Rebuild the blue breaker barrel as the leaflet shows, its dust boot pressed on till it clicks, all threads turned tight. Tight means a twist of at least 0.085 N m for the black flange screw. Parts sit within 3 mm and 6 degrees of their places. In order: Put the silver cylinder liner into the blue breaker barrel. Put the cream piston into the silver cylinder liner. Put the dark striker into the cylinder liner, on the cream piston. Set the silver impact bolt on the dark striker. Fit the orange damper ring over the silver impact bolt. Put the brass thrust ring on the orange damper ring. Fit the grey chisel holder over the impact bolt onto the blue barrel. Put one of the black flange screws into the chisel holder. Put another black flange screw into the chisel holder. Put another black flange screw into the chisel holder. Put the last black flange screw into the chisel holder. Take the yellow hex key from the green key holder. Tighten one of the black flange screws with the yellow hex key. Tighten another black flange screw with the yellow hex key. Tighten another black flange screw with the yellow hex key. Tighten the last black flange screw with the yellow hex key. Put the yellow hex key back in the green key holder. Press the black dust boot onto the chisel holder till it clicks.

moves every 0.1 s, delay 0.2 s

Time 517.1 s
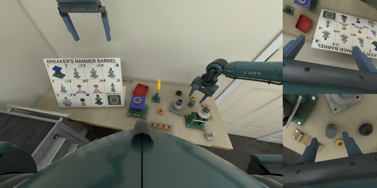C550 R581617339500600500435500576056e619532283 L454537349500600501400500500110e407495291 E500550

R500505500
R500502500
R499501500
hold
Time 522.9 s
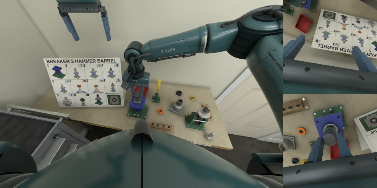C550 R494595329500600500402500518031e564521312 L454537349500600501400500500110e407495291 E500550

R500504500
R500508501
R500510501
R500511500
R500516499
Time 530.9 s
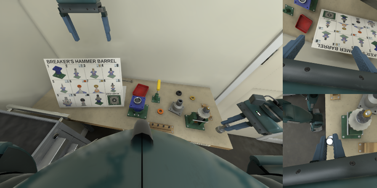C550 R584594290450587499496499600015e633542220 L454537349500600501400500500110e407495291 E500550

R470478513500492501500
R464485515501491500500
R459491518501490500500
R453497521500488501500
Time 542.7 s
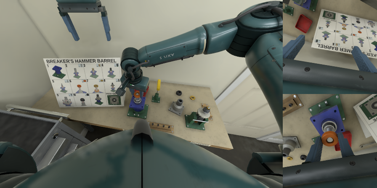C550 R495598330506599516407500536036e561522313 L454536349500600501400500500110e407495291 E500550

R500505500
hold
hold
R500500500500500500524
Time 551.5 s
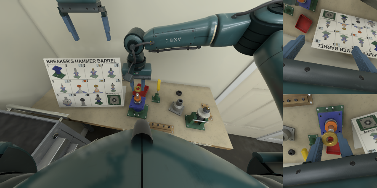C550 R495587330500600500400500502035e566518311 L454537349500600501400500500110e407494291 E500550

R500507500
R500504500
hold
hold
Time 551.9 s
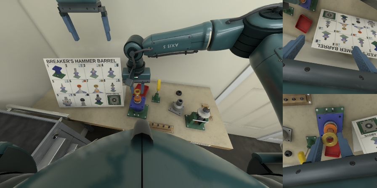C550 R495590329500600500400500501035e566520312 L454537349500600501400500500110e407495291 E500550

hold
R500504501
R500509501
R500512500
R500512500
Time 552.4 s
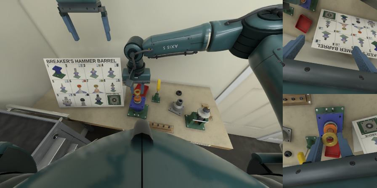C550 R495593330500600500400500501035e565521312 L454537349500600501400500500110e407495291 E500550

R500514500
R500517500
R500515500
R500510500
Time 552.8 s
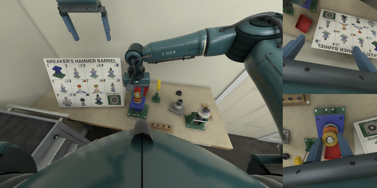C550 R495599330500600500400500501035e565524313 L454537349500600501400500500110e407495291 E500550

R500504500
hold
hold
R500500500500500500521
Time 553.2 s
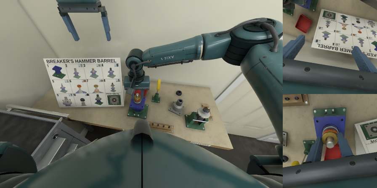C550 R495601330500600500400500501035e565526313 L454537349500600501400500500110e407495291 E500550

hold
hold
hold
hold
hold
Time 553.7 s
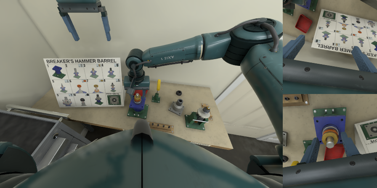C550 R495601330500600500400500501056e565526313 L454537349500600501400500500110e407495291 E500550

R500498500
R501486500500502500500
R503474500500504500500
R508471501500505500500
R515475501500506500500
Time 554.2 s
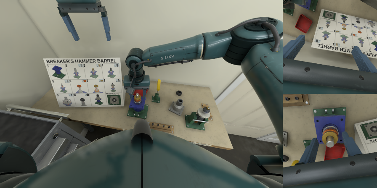C550 R495595330500600500400500504056e566523312 L454537349500600501400500500110e407495291 E500550

R524481501500508500500
R533487502500509500500e530489491
R542496502500510500500e537493488
R548502502500510500500e541499486
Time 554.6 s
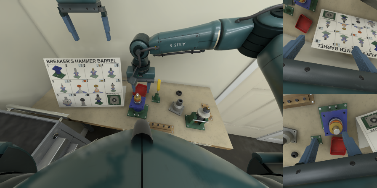C550 R503587330500600501401500513056e575518310 L454537349500600501400500500110e407494291 E500550

R553508502499511500500e545504483
R556512503499513500500e545505480
R557515503500513500500
R556516503500513499500
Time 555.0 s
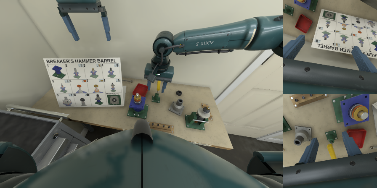C550 R526590331499600500405499530056e593519303 L454537349500600501400500500110e407495291 E500550

R554519502500513499500
R550522502500512500500
R539525502500510500500
R526525501500508499500
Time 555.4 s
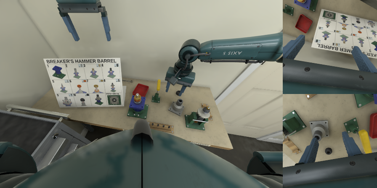C550 R546596332500600500411499546056e609524292 L454537349500600501400500500110e407495291 E500550

R513522500500506499500
R505518500500504500500e501504500
R502514500
R500509501
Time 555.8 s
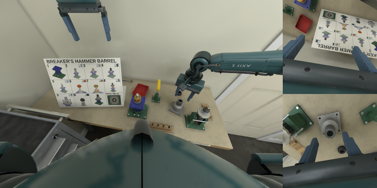C550 R556607333500600500417500556056e613528290 L454537349500600501400500500110e407495291 E500550

R499505500
R499502500
R500501500
hold
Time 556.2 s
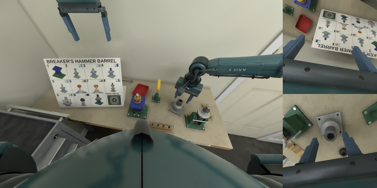C550 R556610333500600500417500556056e612529291 L454537349500600501400500500110e407495291 E500550

hold
R500505502
R500511503
R500516502
R501518500
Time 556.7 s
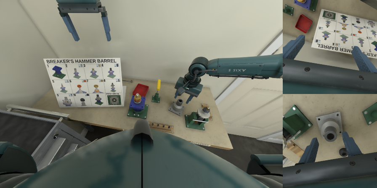C550 R556612334500600500417500556056e611530291 L454537349500600501400500500110e407495291 E500550

R500517500
R500514500
R500508500
hold
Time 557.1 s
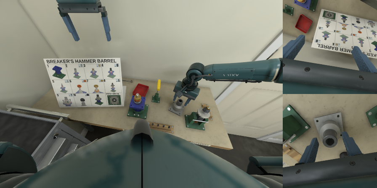C550 R556618334500600500417500556056e610533293 L454537349500600501400500500110e407495291 E500550

hold
R500499500500500500460
R500499500500500500460
R500500500500500500460
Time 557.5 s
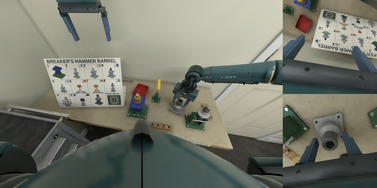C550 R556620334500600500417500556053e610533293 L454537349500600501400500500110e407495291 E500550

R500500500500500500460
R500500500500500500465
hold
R500498500
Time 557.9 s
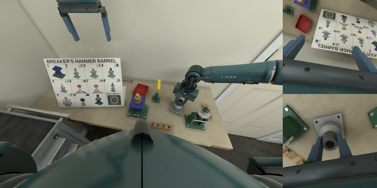C550 R556620334500600500417500556032e610533293 L454537349500600501400500500110e407495291 E500550

R498488499500499500500
R496476498500498500500
R489467495500497500500
R481463490500495500500e496481501
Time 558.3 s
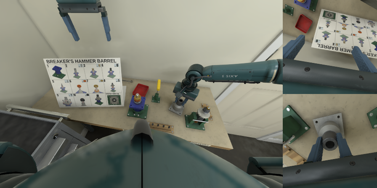C550 R555613333500600500416500554032e611532292 L454537349500600501400500500110e407495291 E500550

R473462485500494500500e492480504
R467464481500493500500e488481507
R463467480500493500500e484483510
R461469481500493500500e480482512
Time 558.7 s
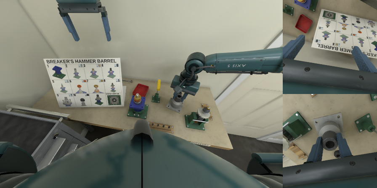C550 R543599326500600500411500546032e608524293 L454537349500600501400500500110e407495291 E500550

R461470485500494500500e477482513
R461470490500494500500e473483514
R460470496500494500500e471483514
R459469502500493501500e466485514
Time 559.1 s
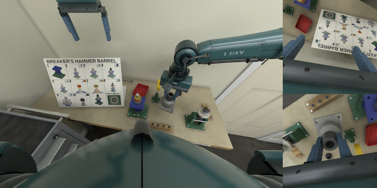C550 R529588321500600500408500539032e598517299 L454537349500600501400500500110e407495291 E500550

R460470508500493501500e465487513
R460471513500494500500e464488512
R461473518500494500500e461490511
R461475520501493500500e461492509
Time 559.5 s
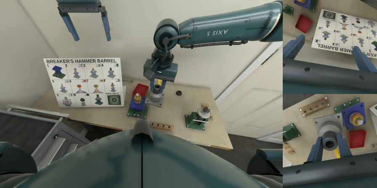C550 R510574324500600499404501529032e584511305 L454537349500600501400500500110e407495291 E500550

R467483519501494500500e466496507
R474491515501496501500e473500506
R482500510500497501500e482504505
R489507506e488505504
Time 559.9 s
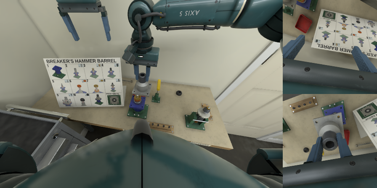C550 R497568331500600500402500521032e569509308 L454537349500600501400500500110e407495291 E500550

R495512503500498500500e494506503
R498513502e497505502
R500511500
R500508499
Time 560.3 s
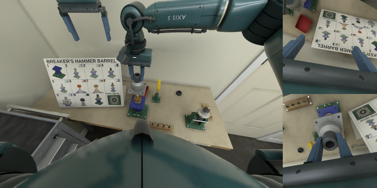C550 R495573333500600500402500519032e566511309 L454537349500600501400500500110e407495291 E500550

R500504499
R500501500
R500500500
hold
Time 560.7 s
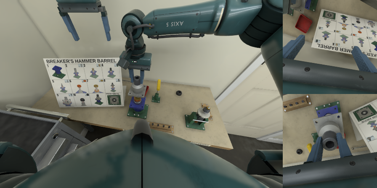C550 R495575332500600500402500519032e566513310 L454536349500600501400500500110e407494291 E500550

hold
hold
R499502494500499500500
R498505490
R499508491
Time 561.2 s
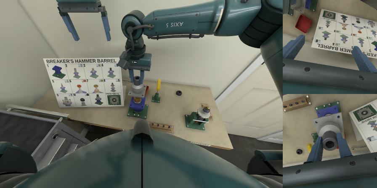C550 R495576332500600500402500519032e566513310 L454537349500600501400500500110e407494291 E500550

R500510497
R500518499
R500526499
R500530499
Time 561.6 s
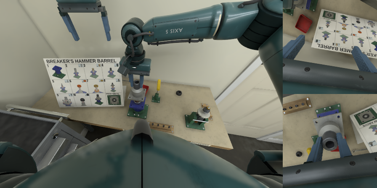C550 R494581330500600500402500518032e566515310 L454536349500600501400500500110e407494291 E500550

R500528500
R500520500
R500512500
hold
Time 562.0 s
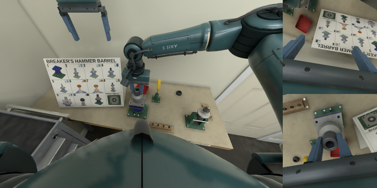C550 R494594330500600500402500518032e565521312 L454537349500600501400500500110e407494291 E500550

hold
hold
R500501500501499500510
R500501500501499500509
R500501500500500500500
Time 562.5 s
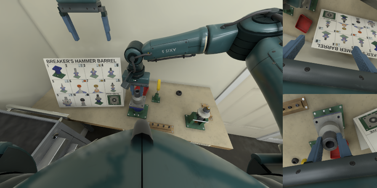C550 R494594330500600500402500518032e565522312 L454537349500600501400500500110e407495291 E500550

hold
hold
hold
hold
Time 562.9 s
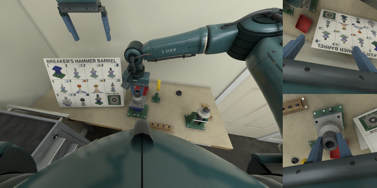C550 R494594330500600500402500518037e565522312 L454537349500600501400500500110e407495291 E500550

hold
R500497500
R500486500
R500474500
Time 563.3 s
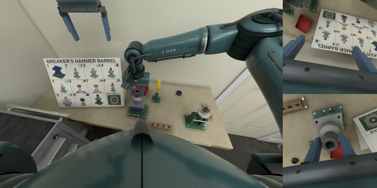C550 R494594330500600500402500518041e565522312 L454536349500600501400500500110e407495291 E500550

R502476498
R504485495
R510493488
R516496480e518489494
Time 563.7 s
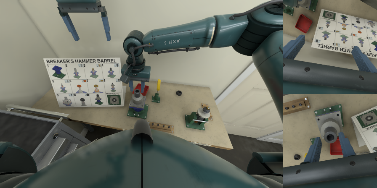C550 R496585328500600500402500518041e567517311 L454536349500600501400500500110e407495291 E500550

R524501471
R529506465
R527512466
R522516472
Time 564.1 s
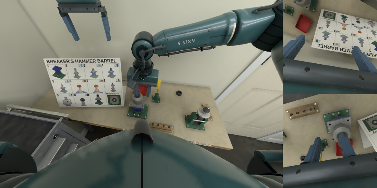C550 R504586318500600500402499518041e577514308 L454537349500600501400500500110e407495291 E500550

R517524478
R515531482
R511539486
R508544490
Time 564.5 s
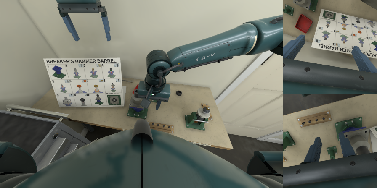C550 R513598307500600501402500518041e584518307 L454537349500600501400500500110e407495291 E500550

R505547494e494522507
R502546497
R500538499
R500528499
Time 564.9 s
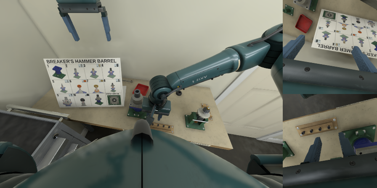C550 R515615305500600500402500518041e582528310 L454537349500600501400500500110e407495291 E500550

R500517500500499500500
R500510500
R500505500500500500500
R500502500
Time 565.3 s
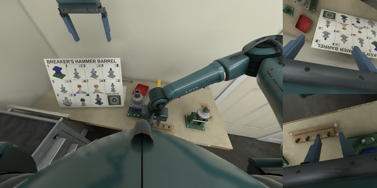C550 R515624305500600500402500517041e580534311 L454537349500600501400500500110e407495291 E500550

hold
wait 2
R500500500500500500479
hold
hold
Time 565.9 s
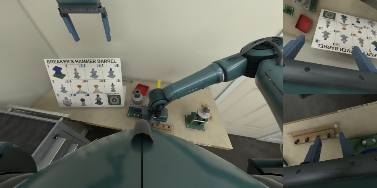C550 R515625305500600500402500518040e580534311 L454537349500600501400500500110e407495291 E500550

hold
hold
hold
R501503501
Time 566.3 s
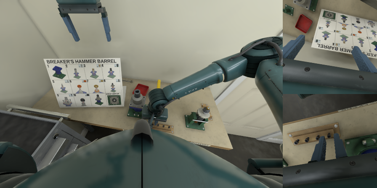C550 R515625305500600500402500518020e580534311 L454537349500600501400500500110e407495291 E500550

R502508501
R503511501
R502512501
R501509500
R500505500
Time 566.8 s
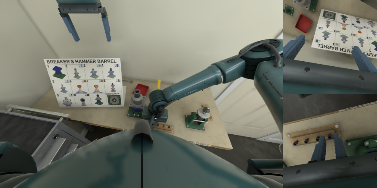C550 R516629305500600500402500518020e580537311 L454537349500600501400500500110e407495291 E500550

hold
hold
hold
R500500499500500500480
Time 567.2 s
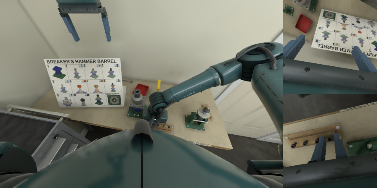C550 R516630305500600500402500518020e580538311 L454537349500600501400500500110e407495291 E500550

hold
R500500500
hold
hold
hold
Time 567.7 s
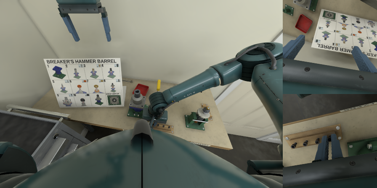C550 R516630305500600500402500518008e580538311 L454537349500600501400500500110e407495291 E500550

R500491500500501500500
R500475500500503500500
R498461502500507500500
R496452504500512500500
R492451505499516500500e501471496
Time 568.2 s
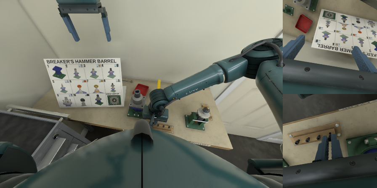C550 R515618305500600500403500525008e582532310 L454537349500600501400500500110e407495291 E500550

R488453508499517500500e496471496
R483457511500517500500
R478460514500516500500
R472463518500517500500
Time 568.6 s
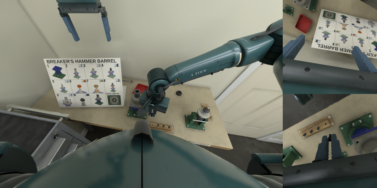C550 R509598309500600500412500548008e581520308 L454536349500600501400500500110e407494291 E500550

R468468520500517500500
R466474521500516500500
R466480521501515500500
R471489519501513500500
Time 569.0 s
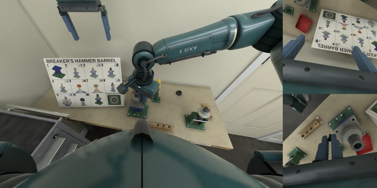C550 R498586316500600499424501565008e570514310 L454536349500600501400500500110e407494291 E500550

R478499514501510500500
R484508510500507500500
R489515507500507501500
R493520505500507501500
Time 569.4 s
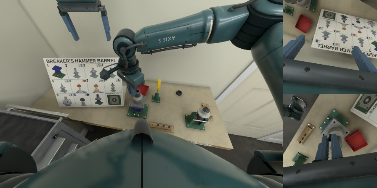C550 R487585323501600499436501577008e559515311 L454536349500600501400500500110e407494291 E500550

R496523502500508500500e493506502
R498520501500506500500e494506502
R499514500501503500500
R500508500
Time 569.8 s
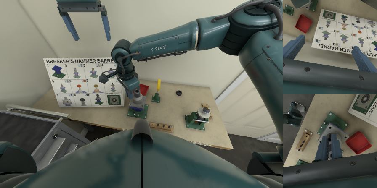C550 R485594324500600499444501583008e556519312 L454537349500600501400500500110e407495291 E500550

R500504500
R500502500
hold
hold
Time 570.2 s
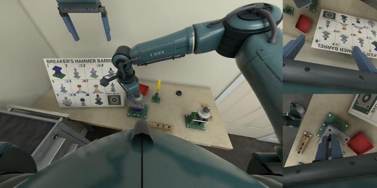C550 R485596324500600500444500583008e556520312 L454537349500600501400500500110e407495291 E500550

hold
R500511500
R500522499
R501524499
R500517500
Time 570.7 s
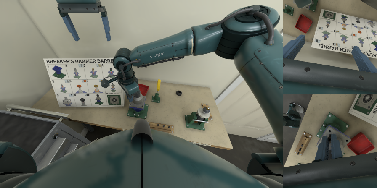C550 R485602323500600500444500583008e555522313 L454537349500600501400500500110e407495291 E500550

R500512500
R500509499
R500505500
hold
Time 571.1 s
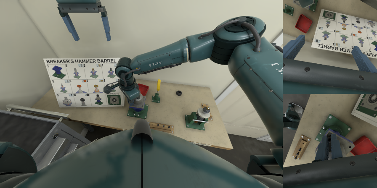C550 R485607324500600502444498583009e555526313 L454537349500600501400500500110e407495291 E500550

hold
R501500499499500500512
hold
hold
